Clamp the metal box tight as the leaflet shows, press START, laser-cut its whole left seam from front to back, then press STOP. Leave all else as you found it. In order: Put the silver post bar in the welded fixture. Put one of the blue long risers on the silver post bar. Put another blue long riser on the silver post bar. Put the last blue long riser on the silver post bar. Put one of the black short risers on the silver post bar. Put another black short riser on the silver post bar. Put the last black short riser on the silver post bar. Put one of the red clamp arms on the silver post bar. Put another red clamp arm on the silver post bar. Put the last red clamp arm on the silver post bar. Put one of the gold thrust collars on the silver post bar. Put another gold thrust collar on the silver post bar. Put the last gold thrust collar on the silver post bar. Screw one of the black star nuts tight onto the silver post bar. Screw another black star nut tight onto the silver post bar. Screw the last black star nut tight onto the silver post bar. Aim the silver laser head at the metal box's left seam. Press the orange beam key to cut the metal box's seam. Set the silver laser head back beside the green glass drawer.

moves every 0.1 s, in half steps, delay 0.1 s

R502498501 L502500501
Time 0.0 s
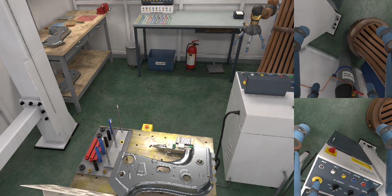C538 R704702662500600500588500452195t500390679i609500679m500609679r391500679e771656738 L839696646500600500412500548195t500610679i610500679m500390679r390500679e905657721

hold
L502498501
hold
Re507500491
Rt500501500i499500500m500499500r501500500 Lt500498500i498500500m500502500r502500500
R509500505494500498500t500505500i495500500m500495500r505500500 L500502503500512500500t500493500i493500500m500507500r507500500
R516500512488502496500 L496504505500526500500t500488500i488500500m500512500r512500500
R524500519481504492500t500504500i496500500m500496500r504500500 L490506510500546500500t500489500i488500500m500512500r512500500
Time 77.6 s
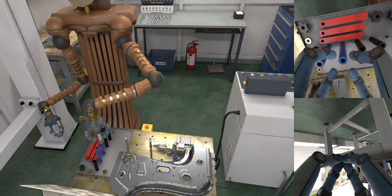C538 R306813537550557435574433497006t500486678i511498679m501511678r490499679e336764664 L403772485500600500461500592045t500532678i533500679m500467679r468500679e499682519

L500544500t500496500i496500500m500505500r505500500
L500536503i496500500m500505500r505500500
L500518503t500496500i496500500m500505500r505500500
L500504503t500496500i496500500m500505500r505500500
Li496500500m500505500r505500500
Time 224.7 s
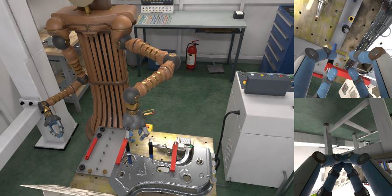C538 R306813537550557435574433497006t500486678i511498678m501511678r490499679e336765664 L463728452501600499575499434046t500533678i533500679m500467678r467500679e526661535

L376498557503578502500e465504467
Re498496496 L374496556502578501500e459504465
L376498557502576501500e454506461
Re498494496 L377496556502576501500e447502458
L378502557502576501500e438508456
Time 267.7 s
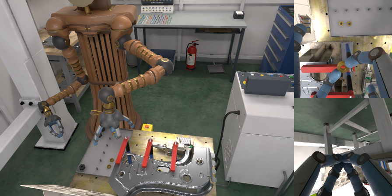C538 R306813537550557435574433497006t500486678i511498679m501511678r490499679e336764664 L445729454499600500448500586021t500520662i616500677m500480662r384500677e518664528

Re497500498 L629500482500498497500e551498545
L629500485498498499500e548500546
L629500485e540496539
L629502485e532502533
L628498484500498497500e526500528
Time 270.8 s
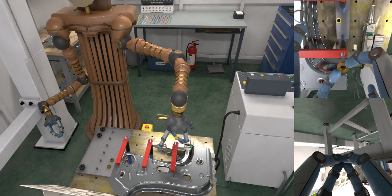C538 R306813537550558435574433497006t500486678i511498679m501511678r490499679e336764664 L526731443500600500446500584021t500520662i616500677m499479662r384500677e537662547

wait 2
L492510504
L486524504
L489526504
L495520503t500495497m500508496
L498512503
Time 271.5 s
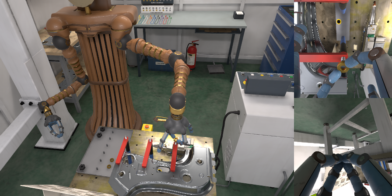C538 R306813537550558435574433497006t500486678i511498679m501511678r490499679e336764664 L524736443500600500446500584021t500520662i616500677m499479662r384500677e536666547

L498508503
L498508503
L499512502
L499516502
L498518503e497508498
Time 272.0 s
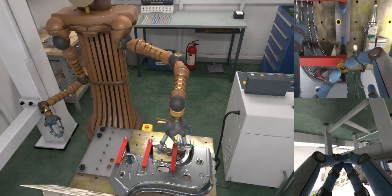C538 R306813537550558435574433497006t500486678i511498679m501511678r490499679e336764664 L524739443500600500446500584021t500520663i616500677m499479663r384500677e536668547

L498510503e498498499
Le498498499
hold
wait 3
Lt500497498m500505497
Lt500499500m500501500
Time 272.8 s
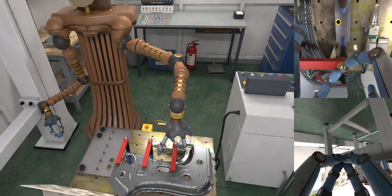C538 R306813537550558435574433497006t500486678i511498679m501511678r490499679e336764664 L524742443500600500446500584021t500520663i616500677m499479663r384500677e536668547

Lt500501500m500499500
L499494502t500502500m500498500
L496472502t500502499m500498499
L485448503t500503499m500497499
L451442507t500507500i513500493m500493500r487500494
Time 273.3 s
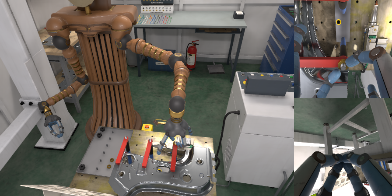C538 R306813537550558435574433497006t500486678i511498679m501511678r490499679e336764664 L523736443500600500446500584026t500522662i616500677m499477663r384500677e537666547

L414452511i517500491r483500491e493480489
L388472516i517500490r483500490e488488483
L377490517t500502500i516500489r484500489e481498475
L371500518i514500489m501499500r486500490e477504471
L371498518i511500491r489500492e472506468
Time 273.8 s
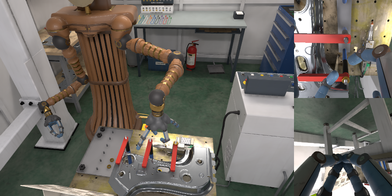C538 R306813537550558435574433497006t500486678i511498679m501511678r490499679e336764664 L493730447501600499446501584039t500529663i639500663m500471663r360500663e534663543

L371496518i507500494r494500495e467508464
L371496518e463504460
L371498518e455506454
L371498518r498500498e450508453
L371500518r497500497e446508452
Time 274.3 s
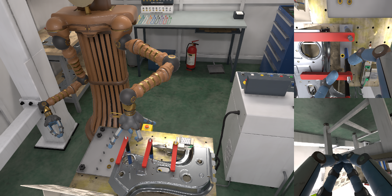C538 R306813537549558435574433497006t500486678i511498679m501511678r490499679e336764664 L458730451501600500446501584039t500529663i645500658m500470663r357500660e523664533

L374502517e440504450
L375514519e438514453
L380532517500500503500r496500496e435526456
L394560515e436538462
L412584514e444544471
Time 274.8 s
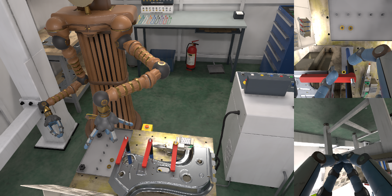C538 R306813537550558435574433497006t500486678i511498679m501511678r490499679e336764664 L425738456500600500445500584039t500529663i645500658m500470663r357500660e506669520

L439604510
L462616506
L483622505e478566503
L495626503e483566509
L502626501e483568512
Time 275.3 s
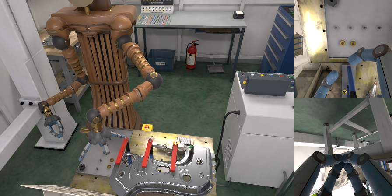C538 R306813537550558435574433497006t500486678i511498679m501511678r490499679e336764664 L415770457500600501445499584039t500529663i645500658m500470663r357500660e497686519

L502622501e480566512
L502606501e481554511
Ri495499498 L503584502e484540508
L504556501
L504532501
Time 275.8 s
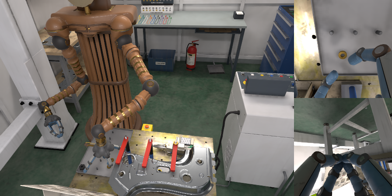C538 R306813537550558435574433497006t500486678i511498679m501511678r490499679e336764664 L415796457500600501446499584039t500529663i645500658m500470663r357500660e492698521

L502514501
hold
hold
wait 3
L502500501
hold
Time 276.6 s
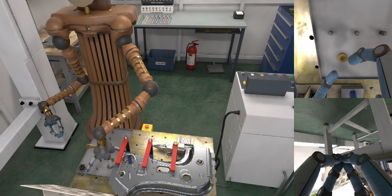C538 R306813537550557435574433497006t500486678i511498679m501511678r490499679e336764664 L415798457500600500446500584039t500529663i645500658m500470663r357500660e492700522

Ri496500498 L502498501
hold
hold
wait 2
L500518500
L500538500
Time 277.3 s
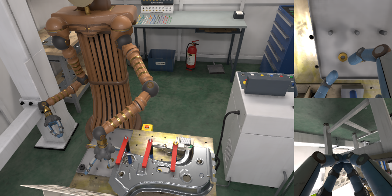C538 R306813537550557435574433497006t500486678i511498679m501511678r490499679e336764664 L416800457500600500446500584039t500529663i645500658m500470663r357500660e492701522

L500540503
L502532501
L500524503
L499518502e488504496
L499514502
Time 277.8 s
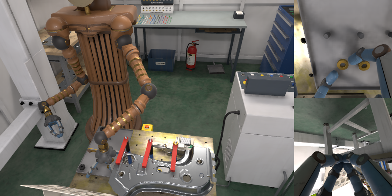C538 R306813537550557435574433497006t500486678i511498679m501511678r490499679e336764664 L416809457500600500446500584039t500529663i645500658m500470663r357500660e489705523

L502512501
L502506501
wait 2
Lt500497500m499503500r497500497
Lt500495500m500505500
hold
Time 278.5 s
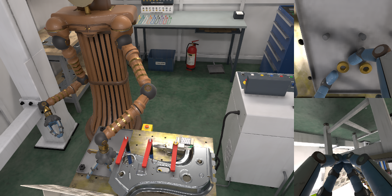C538 R306813537550557435574433497006t500486678i511498679m501511678r490499679e336764664 L416811457500600500446500584036t500528663i645500658m500472663r357500660e489705523

Lt500496500m500505500
Lt500496500m500505500
Lt500496500
Lt500496500m500505500
Lt500500499m500501499r497500497
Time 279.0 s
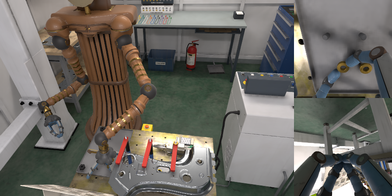C538 R306813537550557435574433497006t500486678i511498679m501511678r490499679e336764664 L416811457500600500446500584025t500522663i645500658m500477663r358500661e489705523

Lt500498498i497500503m500504497r499500499
Lt500497497i494500505m500507495r503500502
Lt500496497i492500506r506500505
Li492500506r507500506
Ri497500498 L499490502t500496498i492500506r506500505
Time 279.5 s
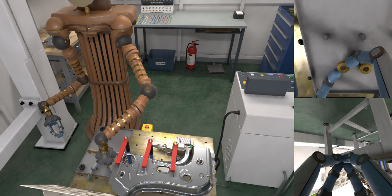C538 R306813537550557435574433497006t500486678i511498679m501511678r490499679e336764664 L416811457500600500446500584022t500521662i639500663m501479662r363500665e489706523

L499482502i492500505r506500504
L502468501i492500505r506500504
L500454503t500496498i492500505m499505497
L499426502i492500505e514464488
L499402502501500498500i492500504e517450485
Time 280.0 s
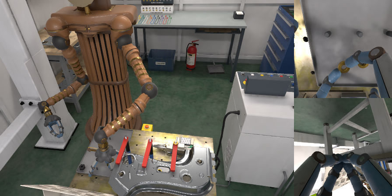C538 R306813537550557435574433497006t500486678i511498679m501511678r490499679e336764664 L416803457500600500446500584020t500520662i628500670m501480661r374500673e492701522

L500380500i492500504m499506497e520442485
L500370500t500496497i493500504e521436486
L500366500e518434486
Ri496500498 L499366502t500495497i496500502e513436487
L502366501e510432487
